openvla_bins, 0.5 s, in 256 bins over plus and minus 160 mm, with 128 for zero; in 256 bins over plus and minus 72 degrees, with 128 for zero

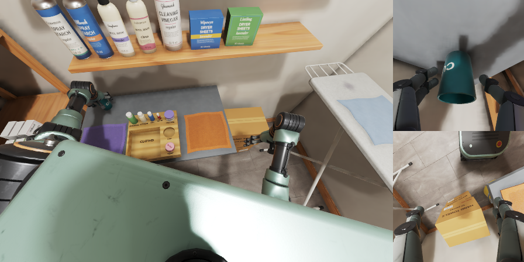R 329 79 675, 0 46 89, -96 -23 12, 126, tips 0 -75 146, 12 74 147, -12 74 147. L -604 -186 839, -31 5 95, -78 55 -29, 77, tips 0 48 146, 12 -46 146, -12 -46 147. Base. Camera 728, 0 -46 -89

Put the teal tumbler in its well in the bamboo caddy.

128 128 128 128 128 128 255 128 128 128 128 128 128 128 128 128 123 123 133 128 128 128 151 128 128 128 128 129 128 128 129 128 128 128 128
